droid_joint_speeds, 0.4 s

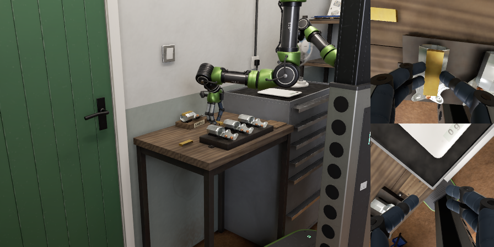R joints 7 -7 132 37 -103 131, 409 -196 285, 0 0 -100, -52 -85 0, 39, tips 0 -29 145, 12 28 146, -12 28 146. L joints 35 -7 102 38 -108 75, 369 345 105, -1 0 -100, 22 -98 0, 19, tips 0 19 145, 12 -17 147, -12 -18 147. Torso joints 825. Base. Camera -891 1354 558, 80 -53 -28, -56 -83 -2

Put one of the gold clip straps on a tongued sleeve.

[0.00, 0.00, 0.00, 0.00, 0.00, 0.00, 0.69, 0.000, 0.000, 0.000, 0.000, 0.000, 0.000, 0.000, 0.000, 0.000, 0.01, 0.00, -0.07, -0.01, 0.07, -0.07, 0.96, 0.000, 0.000, 0.000, 0.000, 0.000, 0.000, 0.000, 0.000, 0.000, 0.000, 0.000, 0.000, 0.000]
